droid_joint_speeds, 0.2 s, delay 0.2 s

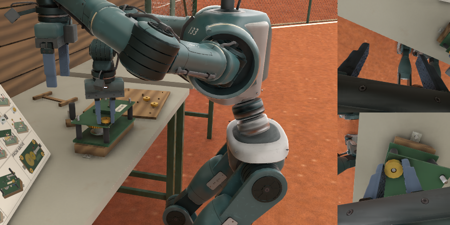R joints 97 4 -99 96 -84 82 -16, 374 65 115, 0 -1 -100, 95 30 0, 28. L joints 119 62 -93 100 -71 110 -139, 417 322 317, 0 0 -100, 0 -100 0, 80. Torso joints 340. Base. Camera 120 1163 559, 6 -93 -35, -100 -7 2

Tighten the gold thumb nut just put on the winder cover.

[0.06, -0.03, -0.06, 0.00, 0.04, -0.05, 2.26, 0.83, 0.00, 0.00, 0.00, 0.00, 0.00, 0.00, 0.00, 0.27, 0.000, 0.000, 0.000, 0.00]
